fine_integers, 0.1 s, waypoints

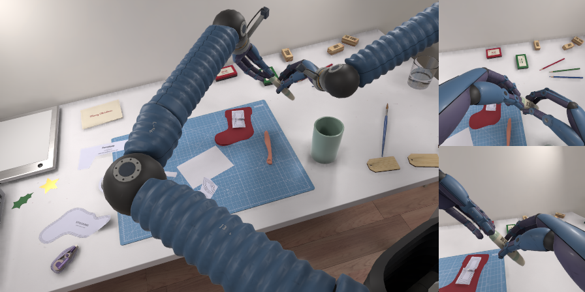R 777 -94 144, 57 45 -68, 69 -71 11, 22, tips 16 25 145, 23 62 143, 6 61 143, -10 58 136. L 807 -64 191, -43 -50 -75, -88 5 47, 14, tips 15 -30 145, 23 -57 142, 6 -61 143, -10 -53 138. Camera 102 472 850, 60 -29 -74, -52 -85 -9
77726,-9412,14373,-24851,-10801,-11385,2172,1580,2459,14463,2282,6152,14259,593,6109,14270,-1026,5814,13650,80670,-6362,19124,17832,-16346,337,1359,1533,-3026,14483,2295,-5711,14190,591,-6058,14256,-1033,-5291,13755

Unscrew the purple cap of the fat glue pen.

77833,-9428,14373,-24915,-10641,-11372,806,1731,5577,14161,1972,4217,13450,575,5271,13892,-1015,5538,13575,80774,-6606,19262,21693,-11193,-2147,0,1666,-4276,14380,2112,-4777,13811,588,-5153,13918,-1034,-5285,13757
